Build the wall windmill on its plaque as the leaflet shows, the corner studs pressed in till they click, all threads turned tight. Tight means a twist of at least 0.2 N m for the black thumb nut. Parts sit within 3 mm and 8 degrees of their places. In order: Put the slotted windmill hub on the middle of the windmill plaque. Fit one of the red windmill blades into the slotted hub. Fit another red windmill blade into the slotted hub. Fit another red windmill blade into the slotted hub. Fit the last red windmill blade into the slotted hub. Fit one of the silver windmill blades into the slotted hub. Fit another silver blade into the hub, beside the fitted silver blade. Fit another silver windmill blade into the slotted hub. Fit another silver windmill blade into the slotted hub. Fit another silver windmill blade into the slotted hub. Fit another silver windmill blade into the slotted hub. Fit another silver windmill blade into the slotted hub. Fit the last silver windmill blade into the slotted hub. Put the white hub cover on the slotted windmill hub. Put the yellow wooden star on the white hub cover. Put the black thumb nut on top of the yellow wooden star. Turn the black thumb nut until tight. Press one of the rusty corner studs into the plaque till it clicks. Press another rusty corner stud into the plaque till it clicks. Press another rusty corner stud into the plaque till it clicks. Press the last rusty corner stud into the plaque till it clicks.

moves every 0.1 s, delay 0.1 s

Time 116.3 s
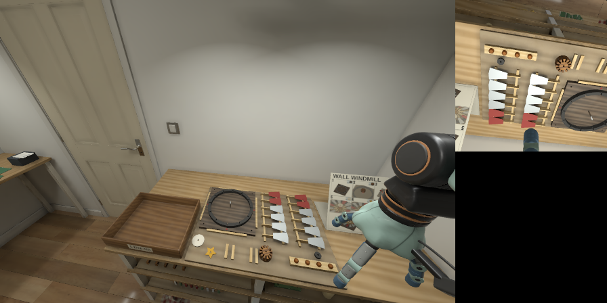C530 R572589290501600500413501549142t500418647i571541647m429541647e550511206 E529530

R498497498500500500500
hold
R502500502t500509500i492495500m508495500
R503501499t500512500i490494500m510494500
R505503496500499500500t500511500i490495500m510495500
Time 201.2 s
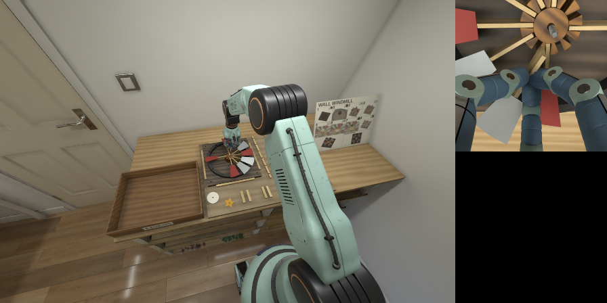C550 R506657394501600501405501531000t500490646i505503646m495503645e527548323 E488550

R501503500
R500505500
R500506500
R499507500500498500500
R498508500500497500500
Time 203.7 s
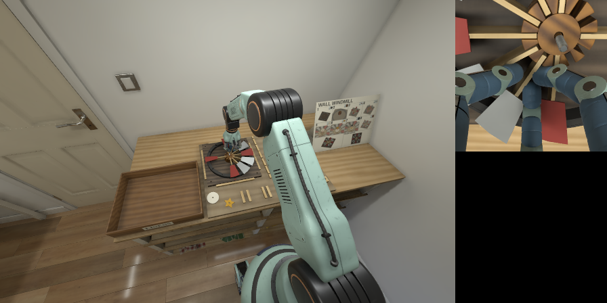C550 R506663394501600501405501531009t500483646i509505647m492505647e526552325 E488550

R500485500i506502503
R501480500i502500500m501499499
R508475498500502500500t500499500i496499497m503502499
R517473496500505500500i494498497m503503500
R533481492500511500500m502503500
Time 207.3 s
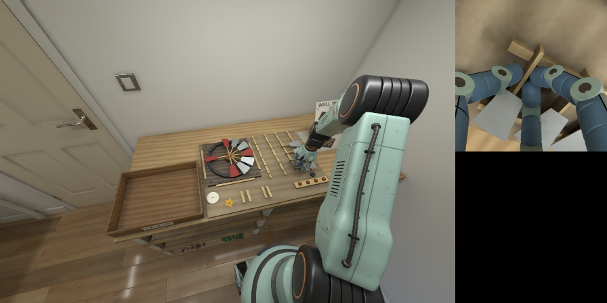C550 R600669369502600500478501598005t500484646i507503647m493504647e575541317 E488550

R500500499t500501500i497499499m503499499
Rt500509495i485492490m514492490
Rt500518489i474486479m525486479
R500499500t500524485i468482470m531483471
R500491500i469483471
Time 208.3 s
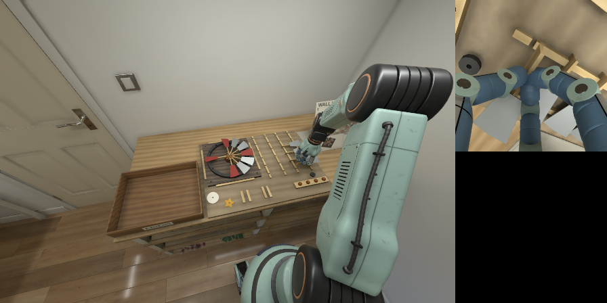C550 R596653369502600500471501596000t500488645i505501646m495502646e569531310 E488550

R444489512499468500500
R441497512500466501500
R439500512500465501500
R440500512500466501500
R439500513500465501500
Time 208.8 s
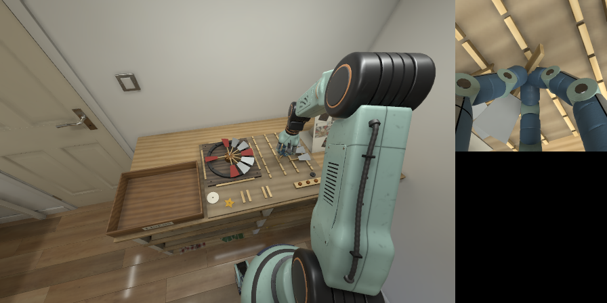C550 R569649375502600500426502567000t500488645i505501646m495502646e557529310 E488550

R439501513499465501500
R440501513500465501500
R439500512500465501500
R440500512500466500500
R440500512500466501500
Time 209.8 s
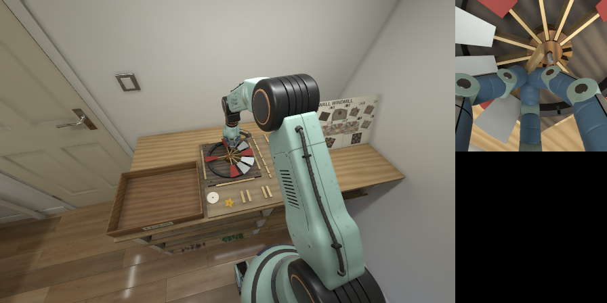C550 R503650389502600500416501446000t500488645i505501646m495502646e526542319 E488550

R488519503501493500500
R498511501
hold
R501500500500500501500
hold
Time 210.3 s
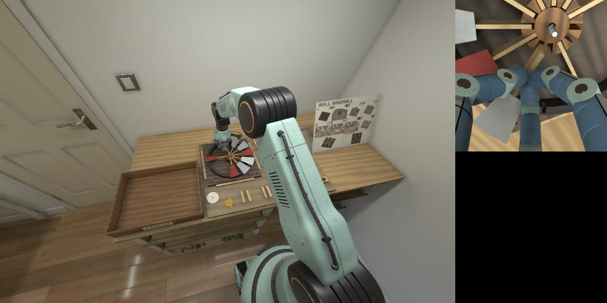C550 R495657391502600500426501433000t500488645i505501646m495502646e521549322 E488550

hold
R499500500501501500500
R499500501501502500500
R499501501
R500503500
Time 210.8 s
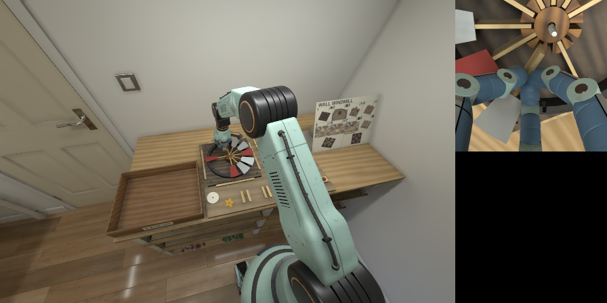C550 R495657391501600501425501434000t500488645i505501646m495502646e521549322 E488550

R500505500
R500506500
R500507500
R501508499
R501510499
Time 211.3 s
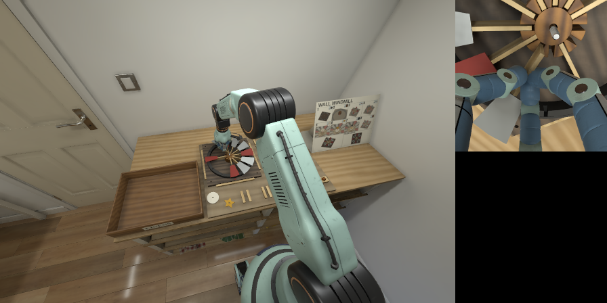C550 R495660391501600501425501434000t500488645i505501646m495502646e521550322 E488550

R500511500
R500508500
hold
hold
hold
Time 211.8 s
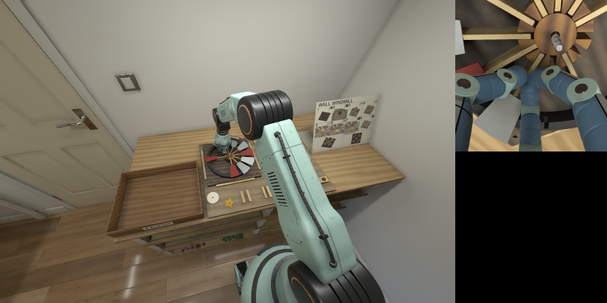C550 R495664391501600501425501434000t500488645i505501646m495502646e521552323 E488550

Rt500493500i503503500m496503501
Rt500490500
Rt500488499i503503500
Rt500494500
Rt500501501
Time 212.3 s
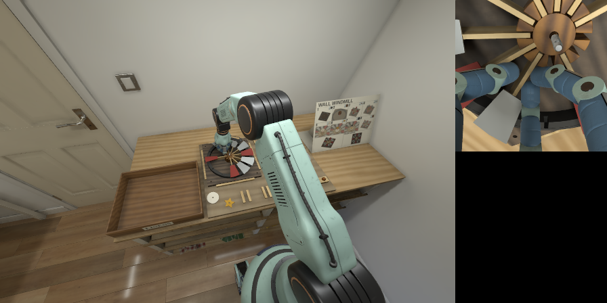C550 R495664391501600501425501434011t500479644i508504646m492504647e521552323 E488550

Rt500507502
Rt500507503
Rt500505501
Rt500499500
Rt500497499
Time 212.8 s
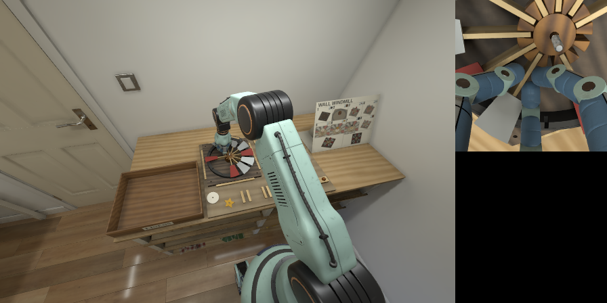C550 R495664391501600501425501434007t500485647i508505646m491505647e521552323 E488550

Rt500497498
Rt500498500
R500499500
R500495500
R500491500
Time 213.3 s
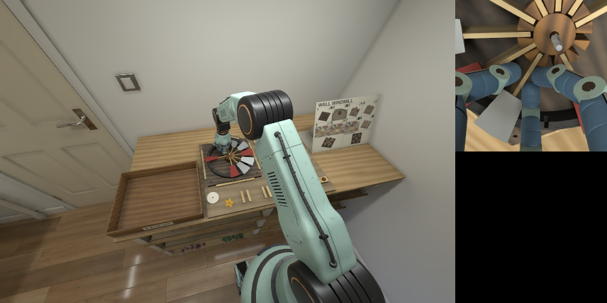C550 R495663391501600501425501434010t500481646i508505646m491505647e521552323 E488550

R500485500
R501480500
R508475499500505500500
R520473499500512500500
R538482497500522500500
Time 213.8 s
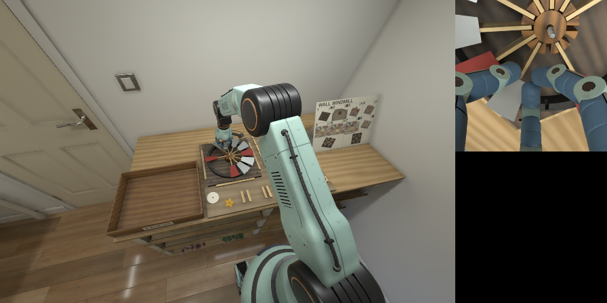C550 R497653391501600501422502438010t500481646i508505646m491505647e523547321 E488550

R553493496500530500500
R558499496499534500500
R560500496499536500500
R560501495500535500500
R559500495500534500500
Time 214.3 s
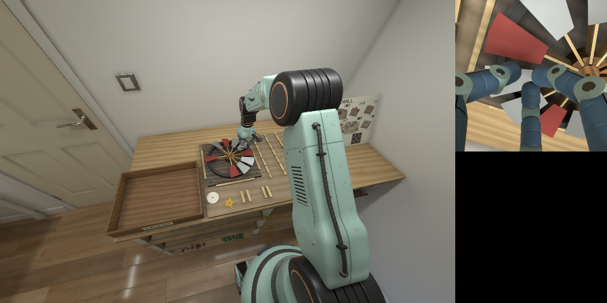C550 R526650388501600501400501492010t500481646i508505646m491505647e536538318 E488550

R560499495500535499500
R559500496499535499500
R559500496499534499500
R560501496500535499500
R559500496500535500500
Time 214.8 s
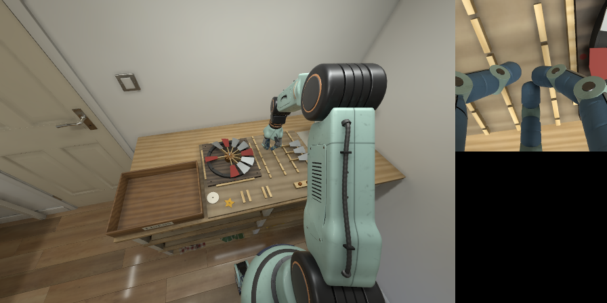C550 R559650386501600500417501555010t500481646i508505646m491505647e551535316 E488550

R559500495500535500500
R559502495500534499500
R556506496500533499500
R545520497500527499500
R532533498500519499500
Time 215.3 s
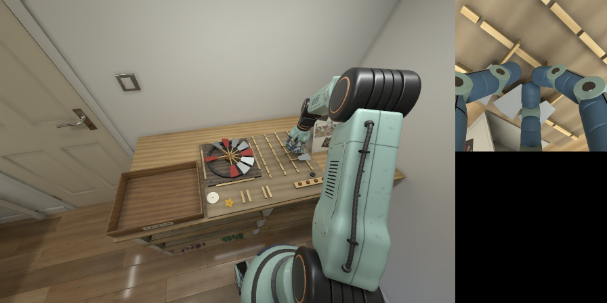C550 R590652383501600500467501594010t500481646i508505646m491505647e567537316 E488550

R517533499500509499500
R505523500
R500511500
R499503500
R499500500500500500500
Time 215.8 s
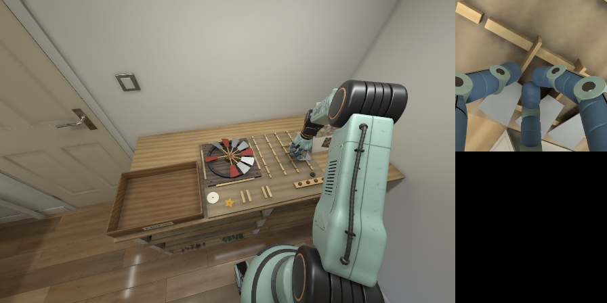C550 R597664383501600499478501598010t500481646i508505646m491505647e573545321 E488550

hold
R500501500
R501506499
R501510499
R500512500
R500511500
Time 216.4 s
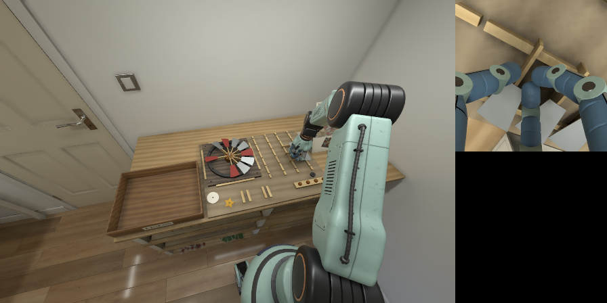C550 R597666382501600499478501598010t500481646i508505646m491505647e573546322 E488550

R500507500
R500503500
hold
hold
Rt500505500i496498500m505498500
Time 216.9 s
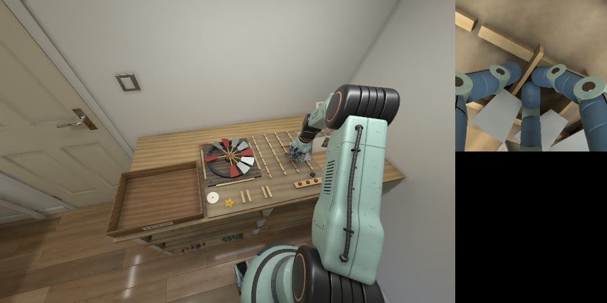C550 R597670382501600499478501598010t500481646i508505646m491505647e573548323 E488550

hold
R500500499t500505500i496498500
Rt500505500m503498499
R501500499t500505497i492496495m509495494
R501500499t500514492i480489485m521488484
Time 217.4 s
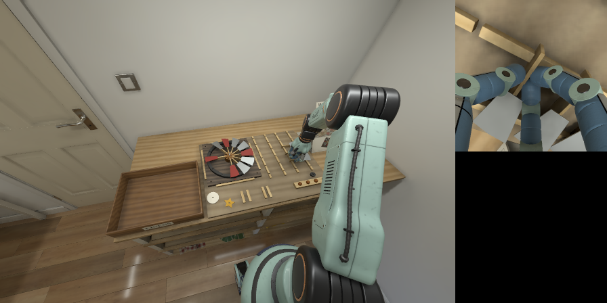C550 R597670382501600499478501598003t500486647i507504648m493504648e573548323 E488550

Rt500522486i471483474m531483473
R500498499t500523485i469483472m532482471
R499491499
R499481500
R497465500500499500500
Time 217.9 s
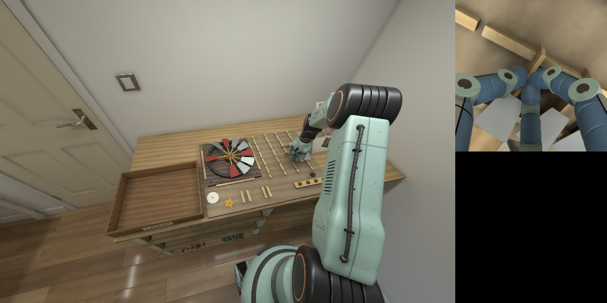C550 R597668382501600499478501598000t500488645i505502646m495502646e573547322 E488550

R492454500500494500500
R473460501500481500500
R454474502500468500500
R443488502499460500500
R441496502499457501500
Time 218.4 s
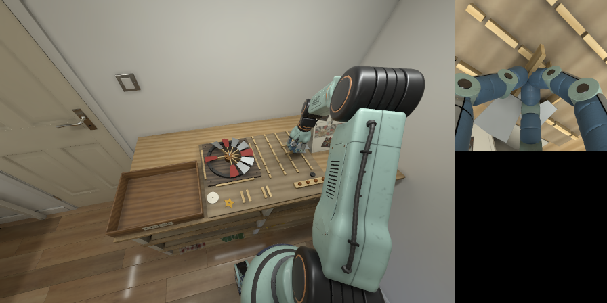C550 R585650382502600500453501588000t500488645i505502646m495502646e565535315 E488550

R440500502499456501500
R439501501500456501500
R438500501500456501500
R440499502500457500500
R439500502500456500500
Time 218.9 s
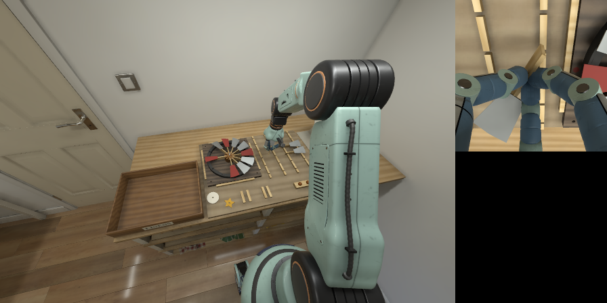C550 R550649383501600500402501517000t500488645i505502646m495502646e547533315 E488550

R438501502500456501500
R440500502500456501500
R439500502500456501500
R440500502500457500500
R440501502500456500500
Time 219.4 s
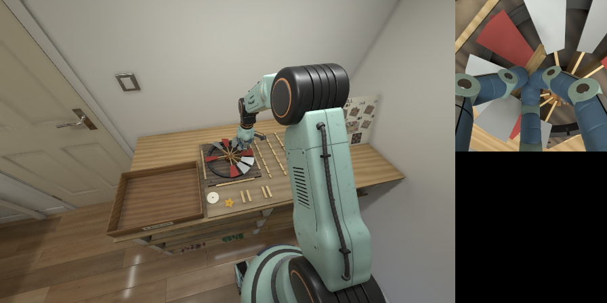C550 R516649385501600500421501439000t500488645i505502646m495502646e531537316 E488550

R444507501500460501500
R452514501500465501500
R470518501500478501500
R488518501500491501500
R498511500
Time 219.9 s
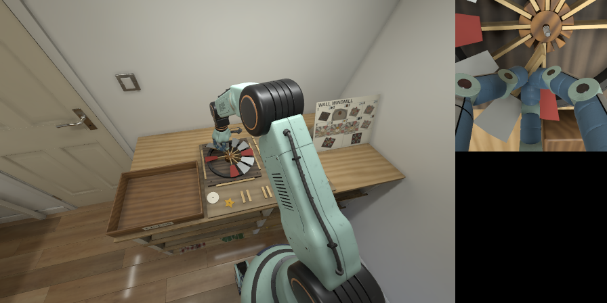C550 R493654385501600500468501405000t500488645i505502646m495502646e521544318 E488550

R501504500
hold
hold
R500500502499501502500
R500501503498502503500
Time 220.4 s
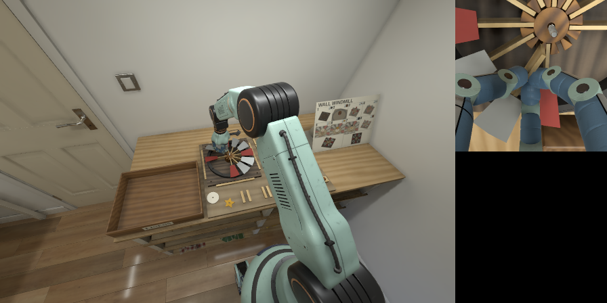C550 R492657386501600500470501405000t500488645i505502646m495502646e520546319 E488550

R500503502499502502500
R500503501
R500504500
R500506500
R500507499500499500500
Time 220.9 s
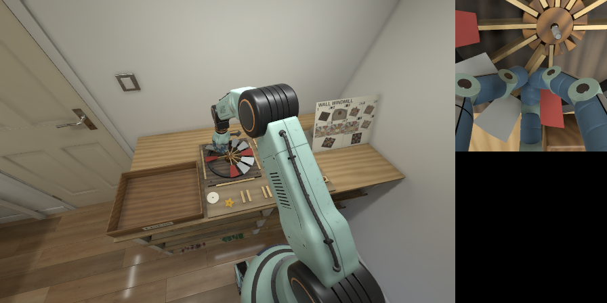C550 R492658386498600499468498405000t500488645i505502646m495502646e521547320 E488550

R500508498500498500500
R500510498500498500500
R500510499
R500506500
hold
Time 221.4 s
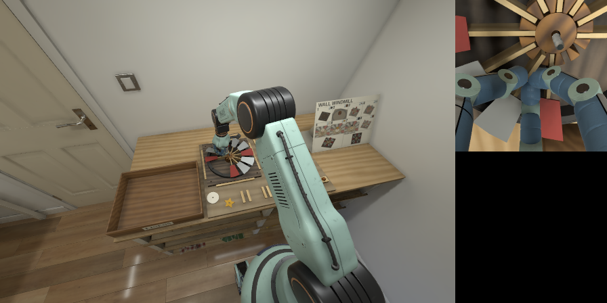C550 R492663386498600499470498405000t500488645i505502646m495502646e520549321 E488550

hold
Rt500504497i486492490m516491488
Rt500492500i504503501m496503500
Rt500490500i503503501
Rt500491499
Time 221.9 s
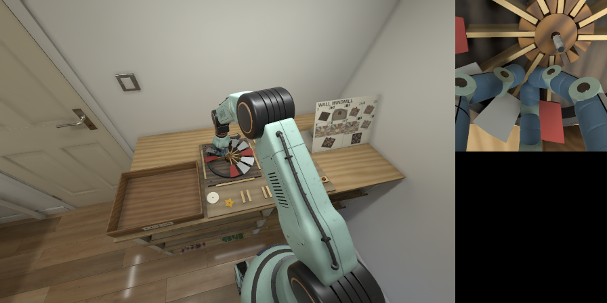C550 R492663386498600499470498405004t500484645i506502646m494503646e520549322 E488550

Rt500498500i502503501
Rt500505500i503503501m499501501
Rt500511500i504505501
Rt500509500i505505501
Rt500502500i506505502
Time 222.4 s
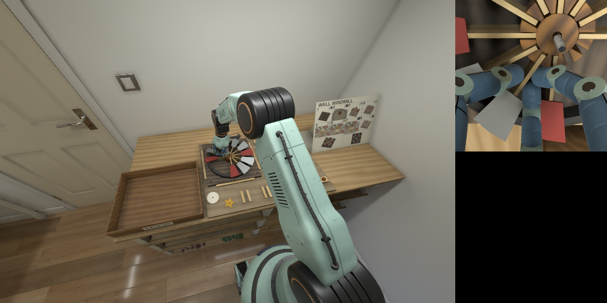C550 R492663386498600499470498405006t500487645i508506646m491506647e520549322 E488550

Rt500497500i506504503m500498500
Rt500495500i505502504m500497500
Rt500497500i503500503m500496499
Rt500499500i502499502
R501497500t500501500i502499502
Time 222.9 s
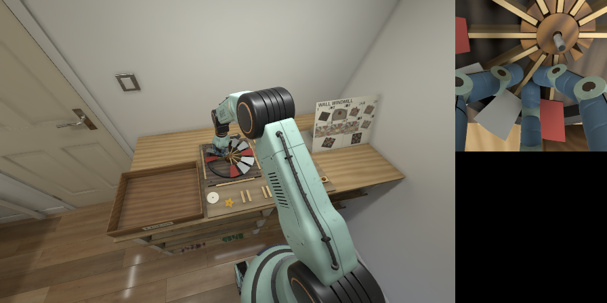C550 R492663386498600499470498405008t500483645i509505647m491504647e520549322 E488550

R500492500m500499499
R500485500i501501501m500500499
R501480500500501500500t500499501i499501499m500502500
R509475501499506500500t500498501i498500498
R520473502499514500500t500498501
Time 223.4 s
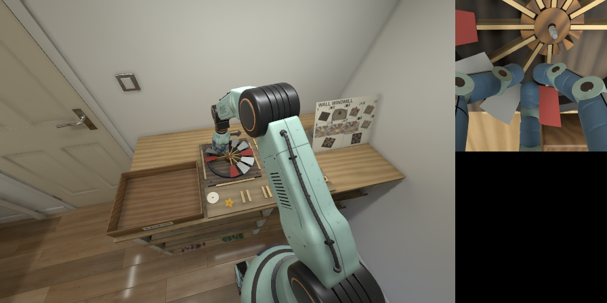C550 R493656386498600499468498405009t500483645i510505648m492504646e521546320 E488550

R537483504499527499500t500498501i499500499
R552493506499539499500
R560499507499544499500
R559500506499543498500
R560500506499545498500
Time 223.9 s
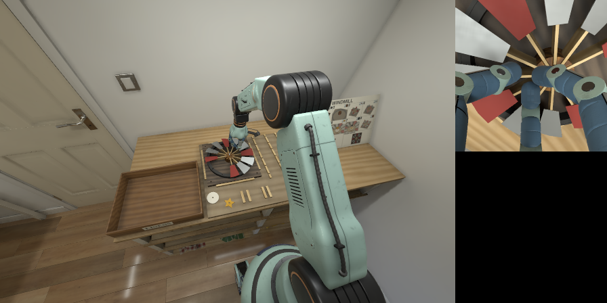C550 R521650388498600499414498449009t500481646i508505647m492504646e536539318 E488550

R558500507499544498500
R560501507499545498500
R561501506500544498500
R559500506500543499500
R559500506500544499500
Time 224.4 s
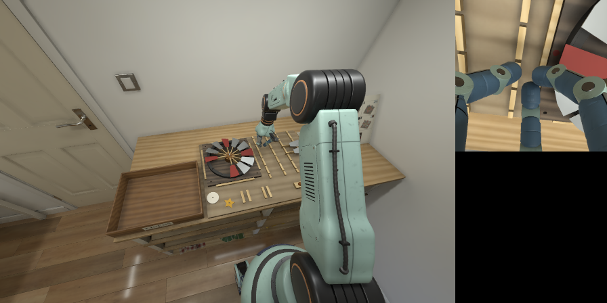C550 R550650391499600499402500522009t500481646i508505647m492504646e548539320 E488550

R559500507500544498500
R559500507500544498500
R558502506500544499500
R557506506500543499500
R545520505500533499500
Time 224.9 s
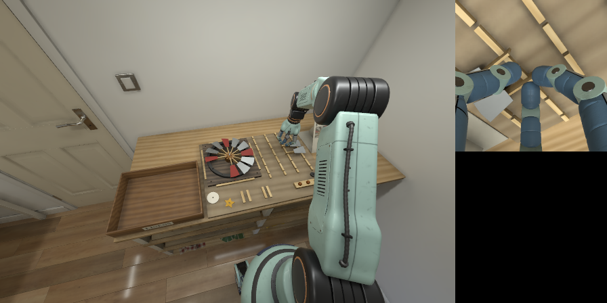C550 R585651395500600499458501591009t500481646i508505647m492504646e566545323 E488550

R531533504501523499500
R516533502501512499500
R504522501500504499500
R500511500
hold
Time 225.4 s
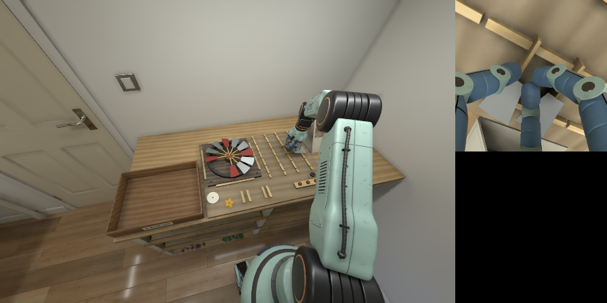C550 R594664396501600499479501598009t500481646i508505647m492504646e571554327 E488550

hold
hold
R500505500
R500511500501499500500
R500513500
R500511500
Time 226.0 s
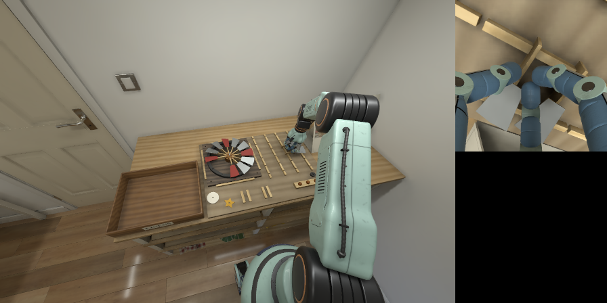C550 R594666396501600500478501598009t500481646i508505647m492504646e572555327 E488550

R500507500
hold
hold
hold
R501500500t500505500i495497500m504498501
R501500499
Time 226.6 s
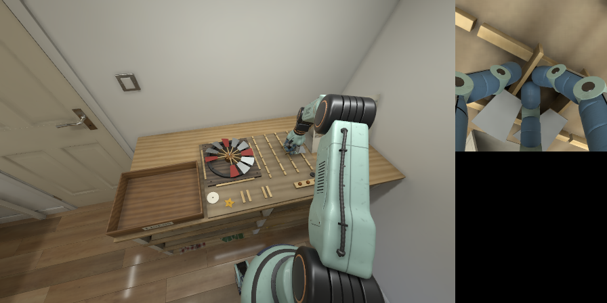C550 R594670396501600500478500598009t500481647i508505647m492504646e572557328 E488550

Rt500505500m504498500
R500500499t500501500i498499499m502499499
R500500499t500510495i486492490m514492490
R500500499t500519489i475486480m525486480
Rt500525484i468482470m532482471
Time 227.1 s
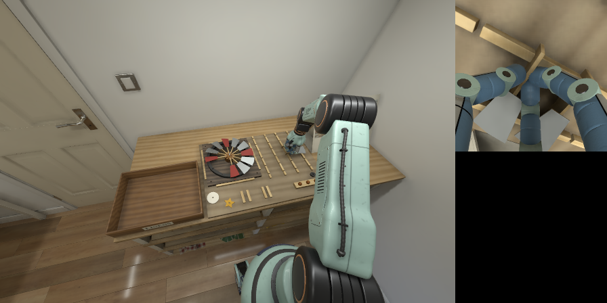C550 R594670395501600500478500598000t500487646i505502647m494502646e572556328 E488550

R500499500i469483471
R500492500
R500482499
R498467499500502499500i469483472
R493455498500506500500
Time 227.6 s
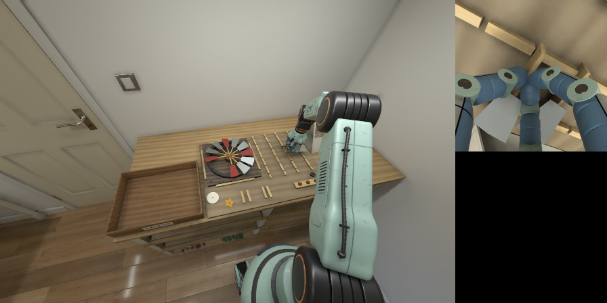C550 R594664395501600500478500598000t500488645i505502646m495502646e572554327 E488550

R476459495500518500500
R458472491500531500500
R447487489499539500500
R444496488500543501500
R442500488500545501500
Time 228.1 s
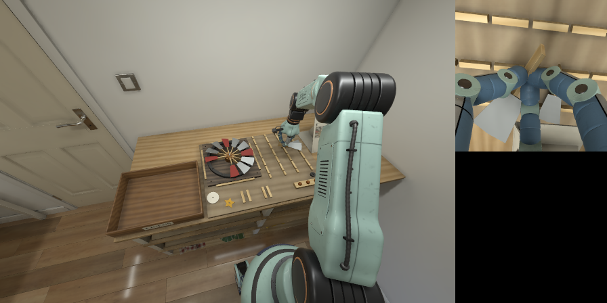C550 R575649391502600500528500596000t500488645i505502646m495502646e562540320 E488550

R442499487500545501500
R442500487500545501500
R442500487500545501500
R442500488500545500500
R442500488500545500500
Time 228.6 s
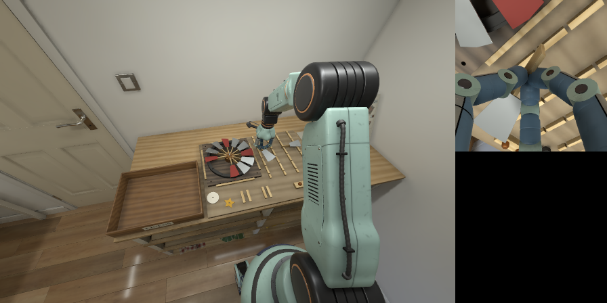C550 R543649385501600500590499544000t500488645i505502646m495502646e547534315 E488550

R442500487500546501500
R443500488500545501500
R443500488500545501500
R444501488500544501500
R448507488500541501500
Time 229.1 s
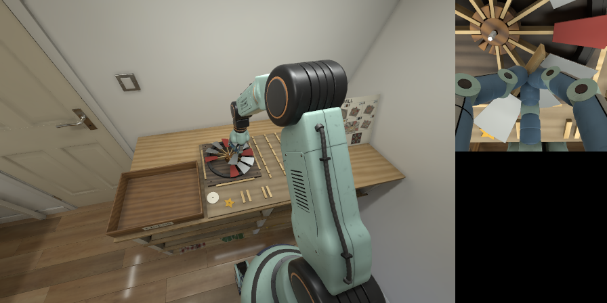C550 R512649378501600500592499461000t500488645i505502646m495502646e532533312 E488550

R456514490500535500500
R473518494500522500500
R489518498500509501500
R498511500500503501500
hold
